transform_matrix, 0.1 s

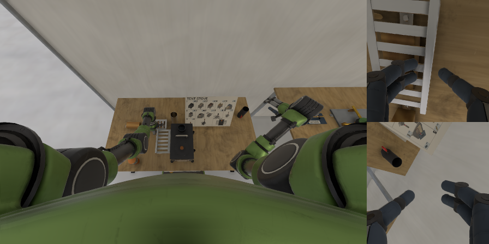R 485 -514 443, 74 14 -66, 46 61 65, 40, tips 0 -29 146, 12 28 147, -12 28 146. L 477 243 58, 12 0 -99, -99 -2 -12, 31, tips 0 24 146, 12 -23 147, -12 -24 147. Base. Head 0 66. Camera 93 -1 1070, 41 0 -91, 0 -100 0
right matrix: -0.494 0.460 0.738 0.485 0.780 0.609 0.143 -0.514 -0.383 0.647 -0.660 0.443; gripper: 0.040; thumb: 0.000 -0.029 0.146; index: 0.012 0.028 0.147; middle: -0.012 0.028 0.146
left matrix: 0.015 -0.992 0.121 0.477 -1.000 -0.015 0.003 0.243 -0.001 -0.121 -0.993 0.058; gripper: 0.031; thumb: 0.000 0.024 0.146; index: 0.012 -0.023 0.147; middle: -0.012 -0.024 0.147
base: 0.000 0.000 0.000
head: 0.001 1.149

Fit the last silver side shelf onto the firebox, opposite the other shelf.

right matrix: -0.494 0.460 0.738 0.486 0.780 0.609 0.143 -0.514 -0.383 0.646 -0.660 0.443; index: 0.012 0.029 0.147
left matrix: 0.015 -0.993 0.121 0.477 -1.000 -0.015 0.003 0.243 -0.001 -0.121 -0.993 0.058; gripper: 0.019; thumb: 0.000 0.019 0.146; index: 0.012 -0.018 0.147; middle: -0.012 -0.018 0.147
